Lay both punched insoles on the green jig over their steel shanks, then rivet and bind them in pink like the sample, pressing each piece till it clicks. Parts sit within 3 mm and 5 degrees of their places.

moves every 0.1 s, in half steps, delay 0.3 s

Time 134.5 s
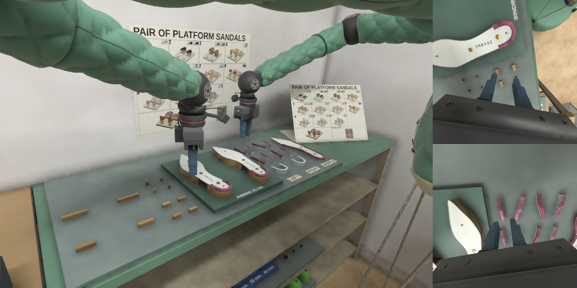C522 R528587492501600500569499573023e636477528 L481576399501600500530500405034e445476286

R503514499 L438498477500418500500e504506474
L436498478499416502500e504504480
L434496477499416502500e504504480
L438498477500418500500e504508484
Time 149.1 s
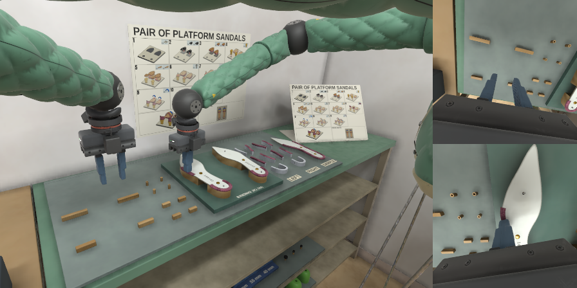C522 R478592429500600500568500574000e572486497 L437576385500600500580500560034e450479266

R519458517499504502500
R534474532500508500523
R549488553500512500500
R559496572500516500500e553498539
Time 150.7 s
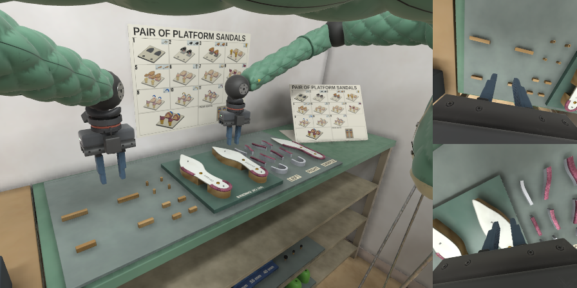C522 R521586481500600500591500541023e630476527 L437576385500600500580500560034e450479265

R546518556500512500500
R531532535500508500500
R516536518
R508532508
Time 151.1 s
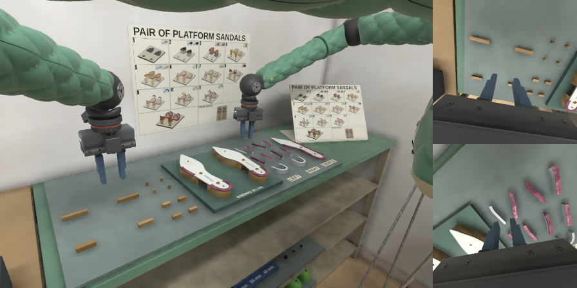C522 R535587498500600500596501528023e646477530 L437576385500600500580500560034e450479265

R502520501
R503508499
hold
hold
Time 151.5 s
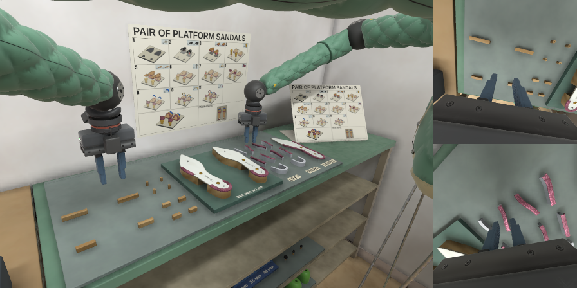C522 R538594501500600499597500526023e647480530 L437576385500600500580500560034e450479265

hold
hold
hold
hold
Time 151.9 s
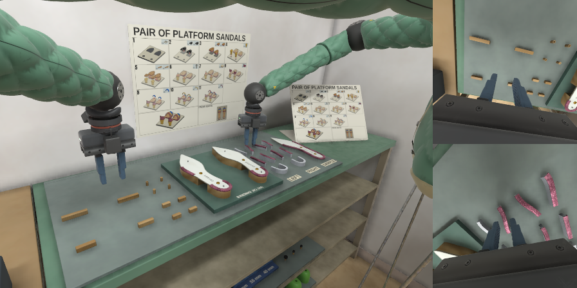C522 R538595501500600500596500526023e647481530 L437576385500600500580500560034e450479265

hold
R503498499500502500500
R503500497
R503506497
R503514499
R502518501
R502518501
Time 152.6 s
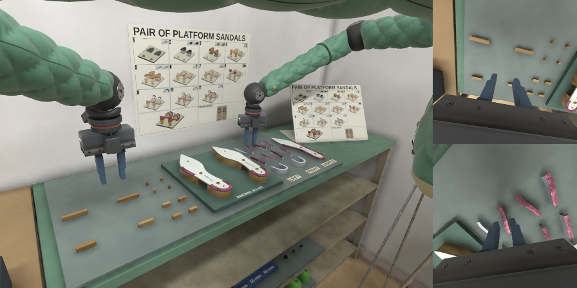C522 R537595501500600500597500525023e647481530 L437576385500600500580500560034e450479265

R503510499
R503502499
hold
R502498501500500500484
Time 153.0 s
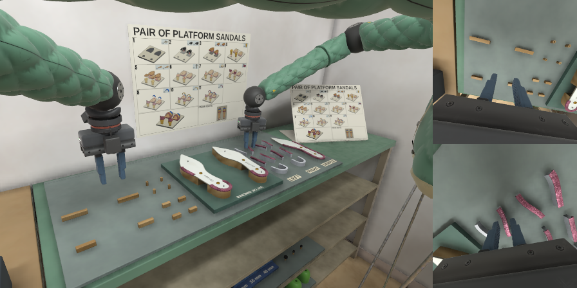C522 R537599501500600500597500525023e645483529 L437576385500600500580500560034e450479265

hold
hold
R503498499
hold
R503498499500500500496
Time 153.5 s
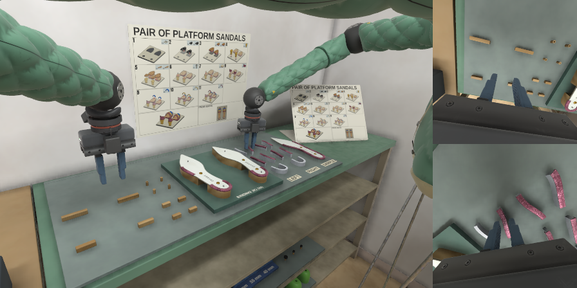C522 R538600501500600500597500525010e645483529 L437576385500600500580500560034e450479265

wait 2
R503490499
R500478496
R494452489e489478500
R484428476
R468420456
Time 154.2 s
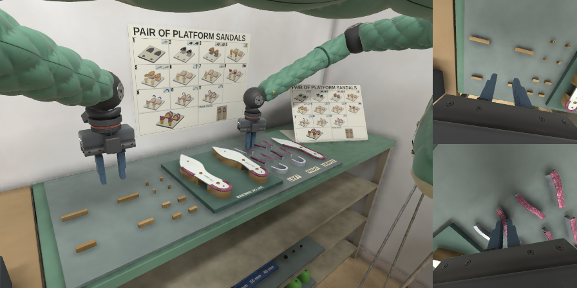C522 R538599501500600500597500526010e646482529 L437576385500600500580500560034e450479265

R454432438
R444456421e417490487
R437480413e403498479
R434494410e396508474 Le497514512
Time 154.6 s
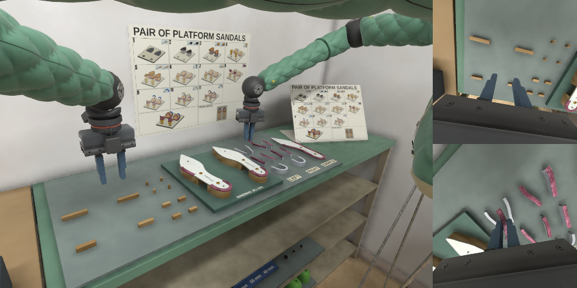C522 R532585494500600500597500525010e640475529 L437576384500600500580500560034e450479265

R433498407e395518471
R433492407e395510465
R436498409
R434500408
